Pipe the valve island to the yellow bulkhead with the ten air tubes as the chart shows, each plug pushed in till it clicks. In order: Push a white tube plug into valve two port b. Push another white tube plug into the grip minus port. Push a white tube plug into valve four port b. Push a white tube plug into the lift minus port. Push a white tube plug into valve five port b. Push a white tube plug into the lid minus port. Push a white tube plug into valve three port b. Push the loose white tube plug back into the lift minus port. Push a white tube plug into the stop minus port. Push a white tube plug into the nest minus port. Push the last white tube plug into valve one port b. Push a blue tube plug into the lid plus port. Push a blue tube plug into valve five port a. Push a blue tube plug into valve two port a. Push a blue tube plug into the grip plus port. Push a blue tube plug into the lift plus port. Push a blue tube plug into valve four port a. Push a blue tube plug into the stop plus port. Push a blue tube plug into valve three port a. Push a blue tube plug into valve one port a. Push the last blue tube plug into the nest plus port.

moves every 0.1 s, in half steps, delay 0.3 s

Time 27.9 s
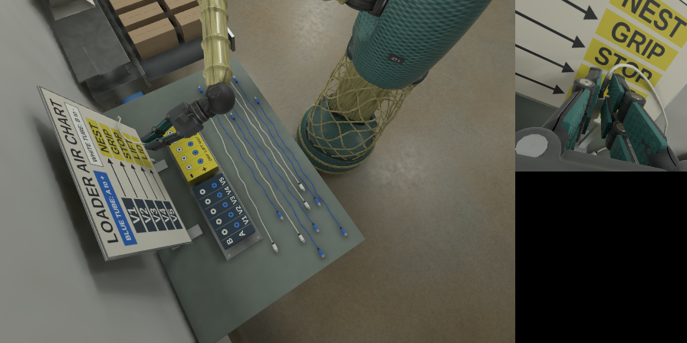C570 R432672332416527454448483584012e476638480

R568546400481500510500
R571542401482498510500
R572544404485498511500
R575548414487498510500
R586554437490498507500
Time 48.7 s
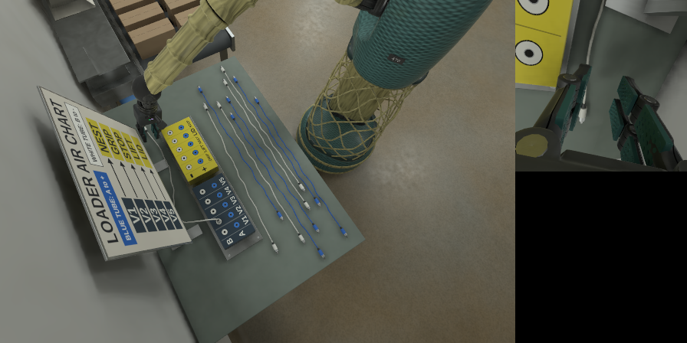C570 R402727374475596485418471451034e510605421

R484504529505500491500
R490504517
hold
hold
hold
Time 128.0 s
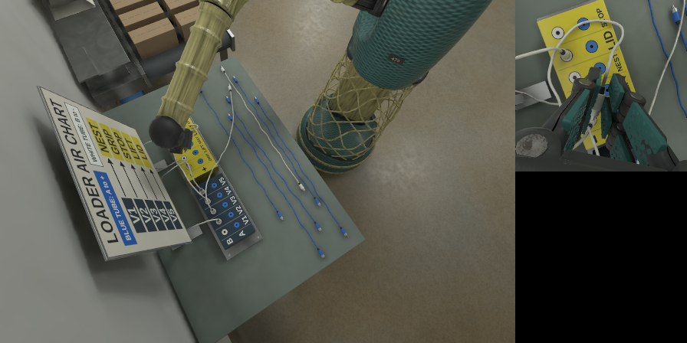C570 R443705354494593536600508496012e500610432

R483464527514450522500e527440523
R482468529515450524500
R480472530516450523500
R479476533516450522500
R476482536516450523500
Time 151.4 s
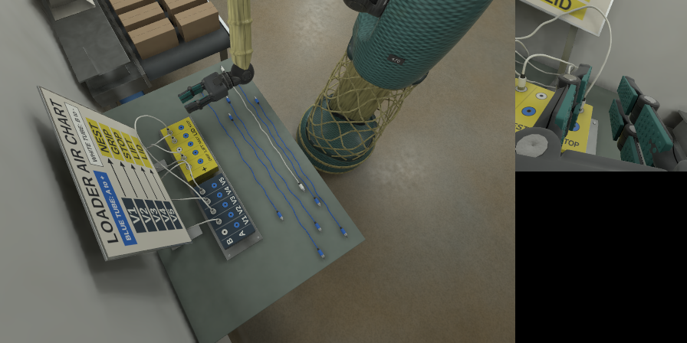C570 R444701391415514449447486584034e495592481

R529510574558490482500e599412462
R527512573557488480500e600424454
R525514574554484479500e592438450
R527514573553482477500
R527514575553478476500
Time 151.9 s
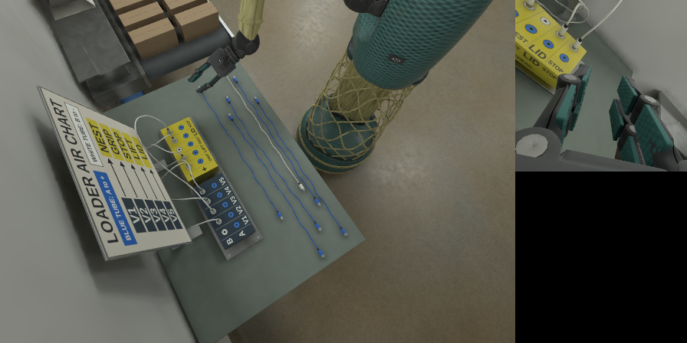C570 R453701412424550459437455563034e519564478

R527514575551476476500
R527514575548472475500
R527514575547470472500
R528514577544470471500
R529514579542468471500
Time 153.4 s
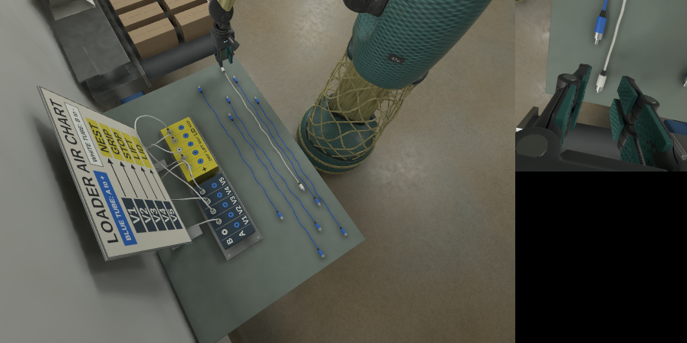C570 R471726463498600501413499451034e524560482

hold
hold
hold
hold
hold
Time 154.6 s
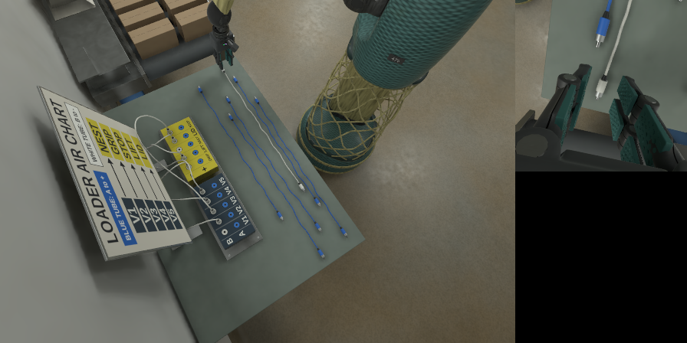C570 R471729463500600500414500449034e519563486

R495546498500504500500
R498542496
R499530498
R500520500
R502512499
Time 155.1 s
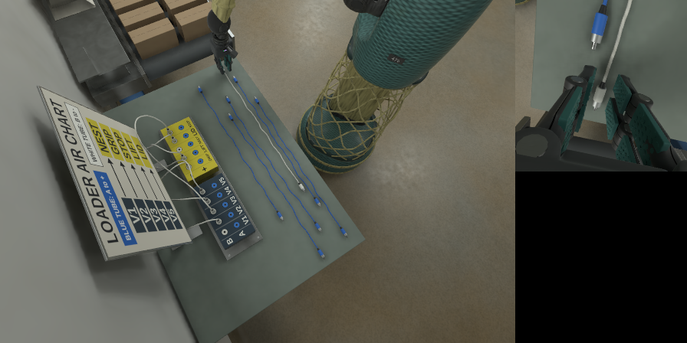C570 R470738462500600500413500450024e514568483

R502506499
hold
hold
R500498500500500500476
hold
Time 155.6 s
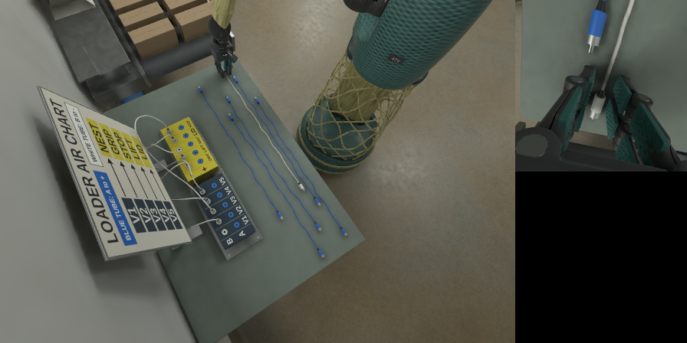C570 R470742462500600500413500450024e510572480

hold
hold
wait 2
R502486499
R502472499
R501452497500504504500
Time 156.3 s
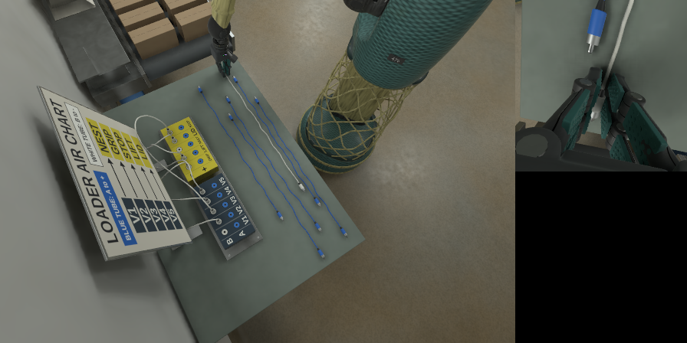C570 R470742462500600500413500450012e510572480

R500436494498510510500e552454504
R499424481496518517500e566444492
R494418466492526523500e577442472
R487426438485532526500
R484442416477534527500
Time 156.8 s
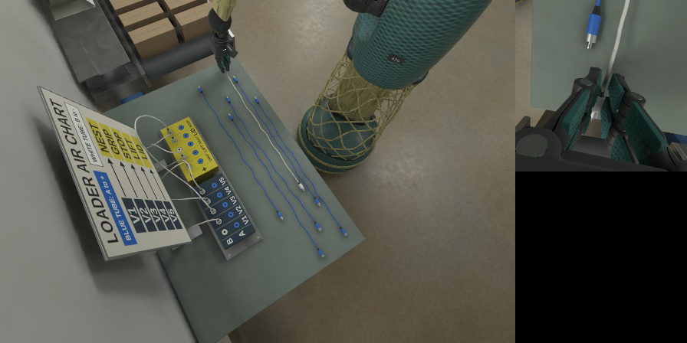C570 R470733461497600499412497454012e518565482

R479462405468534527500
R478478403461534525500
R478486403456532525500
R481488404455528523500
R482488406452528520500e457526527
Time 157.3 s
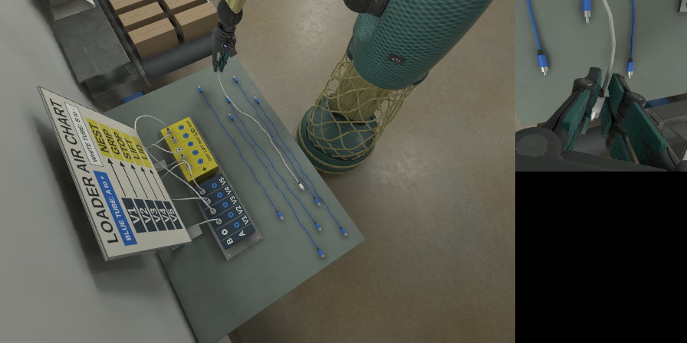C570 R466715443472595487406470485012e534554472

R482490406451528518500e445534530
R482490406451524518500e432546533
R481490408449524519500e423558533
R483488407449522517500e415572529
R483488407449520517500e412582522
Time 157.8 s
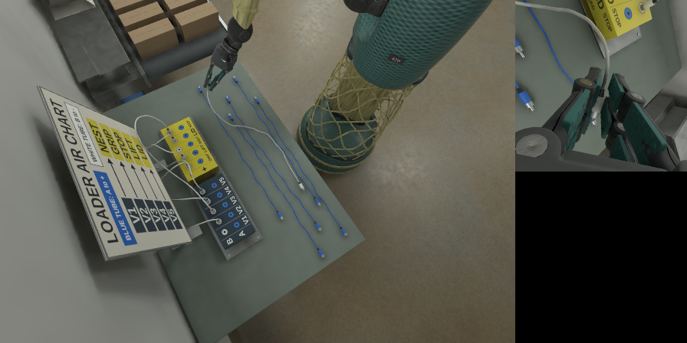C570 R460711417447576463416454528012e527559475

R482488406447520518500e409594510
R482490406446518516500e412604498
R480494406446516516500e419610482
R479498409446514516500e427612466
R475512420452512516500e440610450
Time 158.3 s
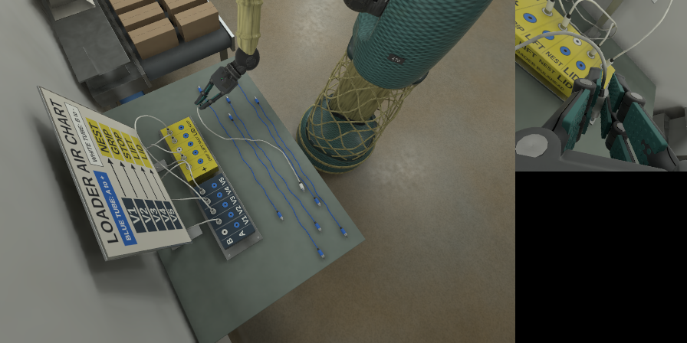C570 R455708391427545449433464565012e506577479

R471526432458508513500e461594428
R466538445465506510500e473584427
R461546458475504508500e478580442
R455542471485502506500e482568462
R456528477493500503500e491538478
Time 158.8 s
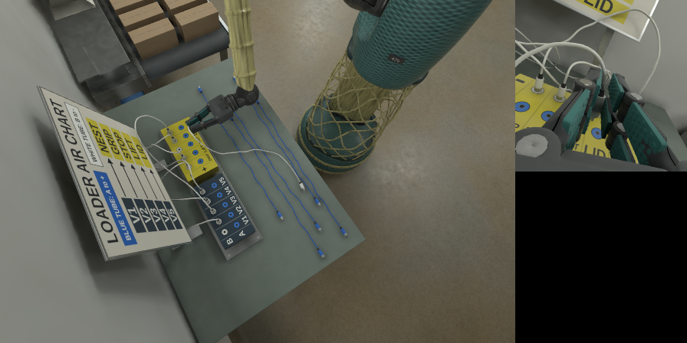C570 R448709369416510447446491584012e490604466

R465512480
R479504485
R488500492
hold
hold
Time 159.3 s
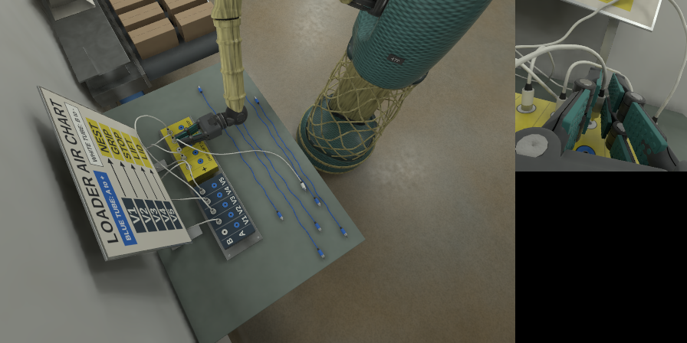C570 R437718360414499448448500586012e486618455

R501500502
hold
hold
R500508500
R500514500
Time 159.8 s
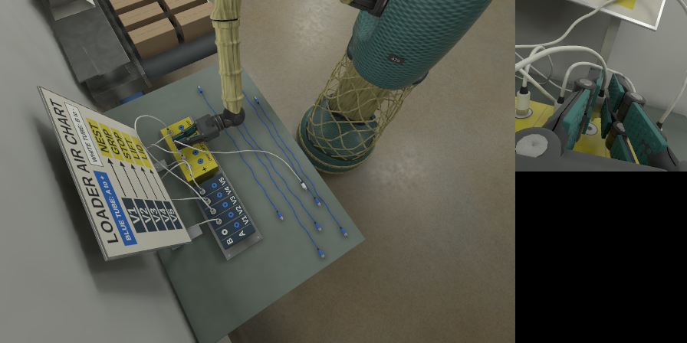C570 R435718359414500448448500586012e486618455

R500514500
R502512499
R502512499
R502516499
R502522499
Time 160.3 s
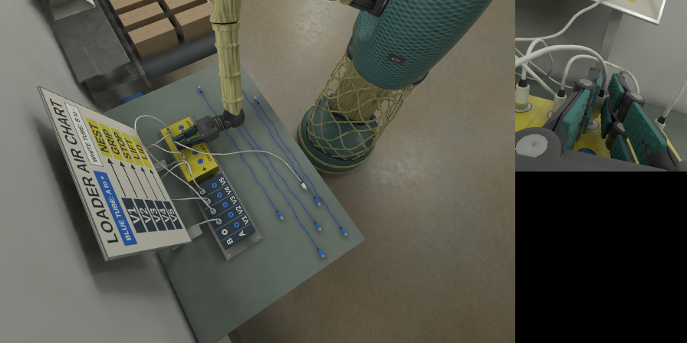C570 R435721359414500448448500586012e486620454

R500528500
R500526500
R500516500
R500506500e504492498
R500496500
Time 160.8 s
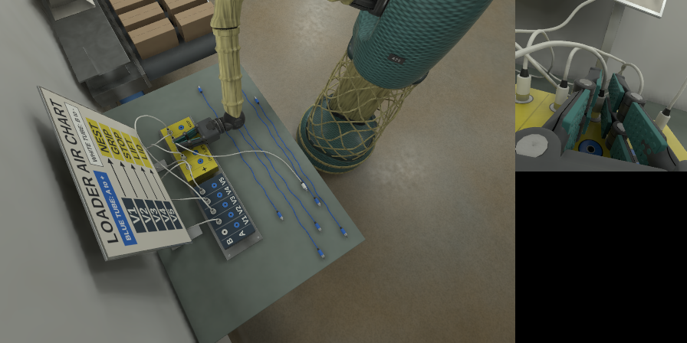C570 R435724359414498449449500586012e485624452

hold
R503498501
R503500501
hold
hold
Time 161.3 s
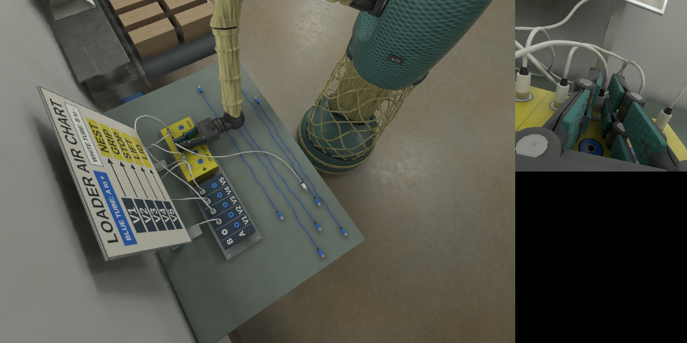C570 R435724359414500448448500586012e486622452

R502500499502500499510
R502500499502500499509
hold
hold
R506496504
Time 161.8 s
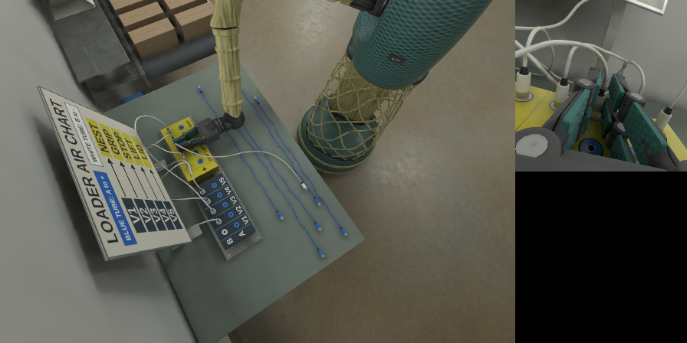C570 R435724359414500448448500586018e486623452

R517492510
R531484517
R547472528
R553448534498502501513e506456534
R556420535e513436547
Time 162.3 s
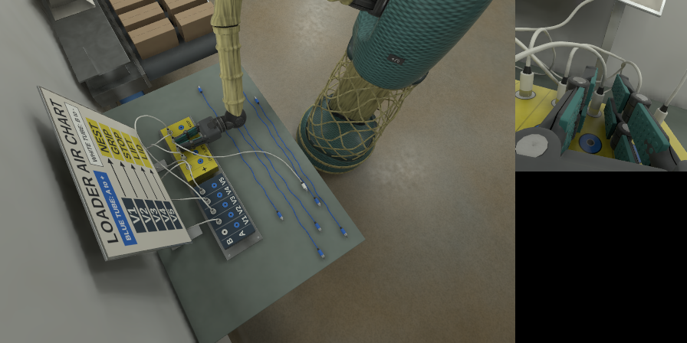C570 R437723360414500448448499586021e486622453

R556412524503496492500e509436579
R552424511507490480500e509438598
R552438500509486470500
R565460485513484460500
R580478475518484451500e537430545
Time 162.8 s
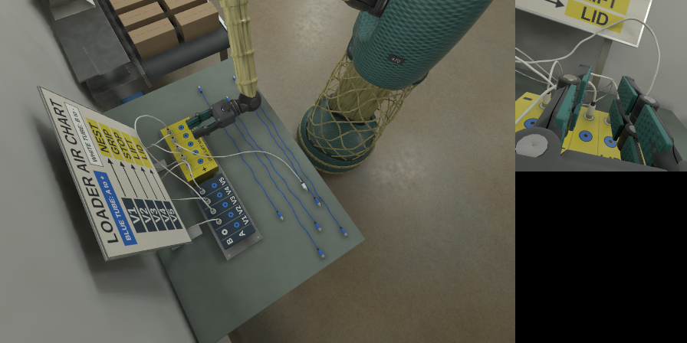C570 R452706368416505447447501585034e487609467

R587494470521488446500e544426512
R584504467521494446500e551426483
R581510466519500448500e561426455
R578512465518506451500
R573508467518512455500
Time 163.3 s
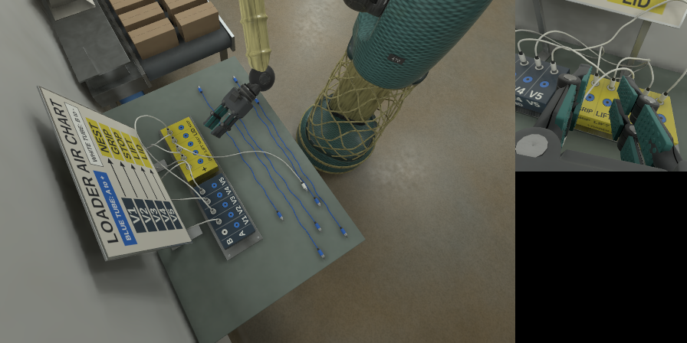C570 R472699362434546441439514578034e495590482

R570508470516514461500
R564508473514518466500
R559510475512522471500
R558508473511524474500e553478434
R560508472509528475500e532492447
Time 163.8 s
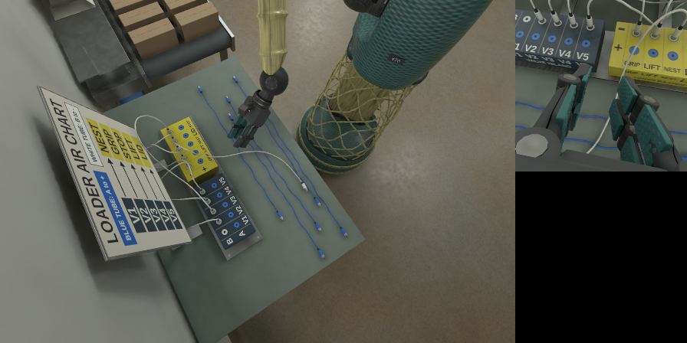C570 R492702354455577455455524586034e513572465

R568510471508536473500e515506453
R574514471510542472500e506518452
R577512467510546472500e504522448
R581512466508548473500e506522448
R581510466506550474500e512520445
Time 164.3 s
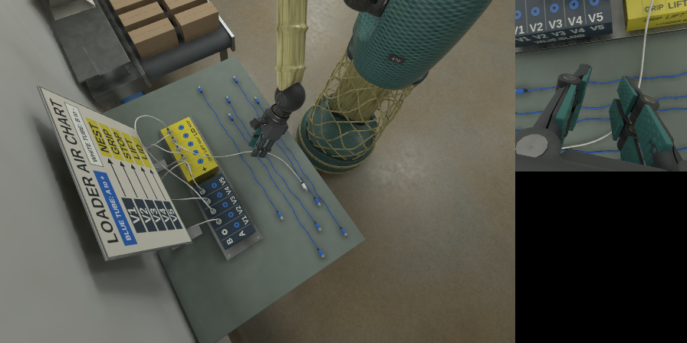C570 R509705347467590473487524596034e525568448

R579512467507552475500e516520445
R579512467506552478500e519520447
R579516467502554480500
R578520465501554482500
R577532467502552484500
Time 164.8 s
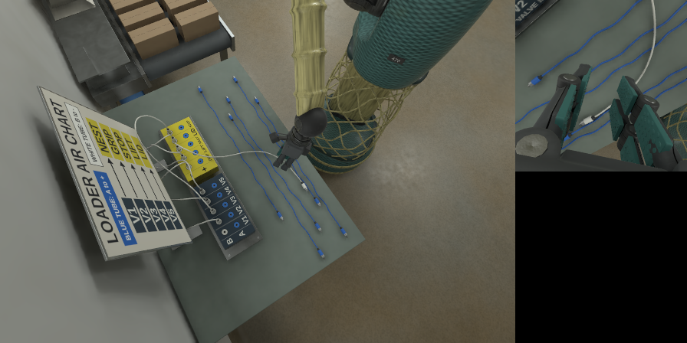C570 R531708337482598493538514591034e529573433

R560548472500546485500
R539560484501538487500
R517560493501530491500
R504554498500522496500
R501538502499512498500
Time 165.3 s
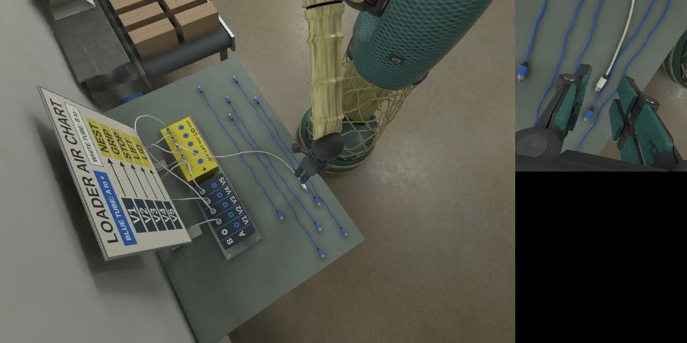C570 R551717329496600500577503563034e536578418

R501520502
R500508500497502499500
R500502500
R500500500500500500500
hold
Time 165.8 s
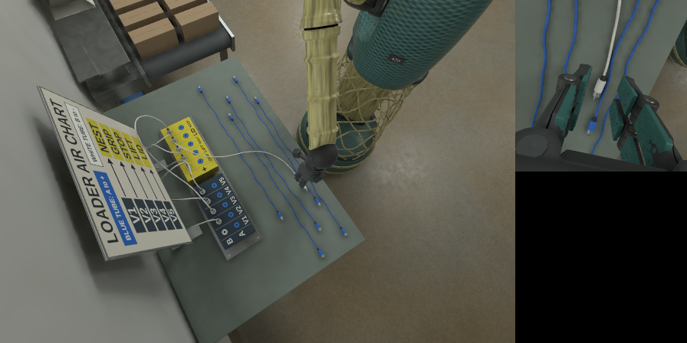C570 R552728328500600500586500552034e537585411

R500500500500500500486
R501508502
R503520501
R504534500
R504542500
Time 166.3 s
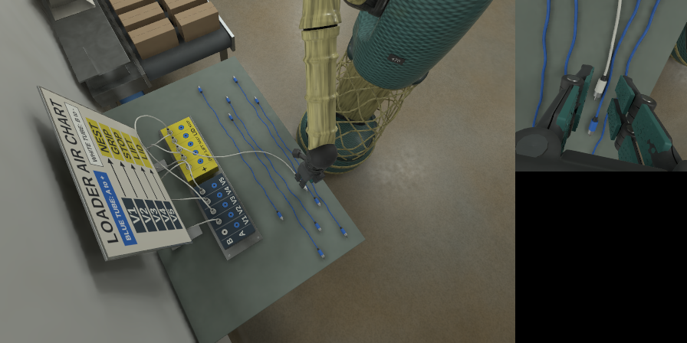C570 R552729328500600500586500551022e537585411

R503540501
R501530502
R501520502
R500512500
R500506500
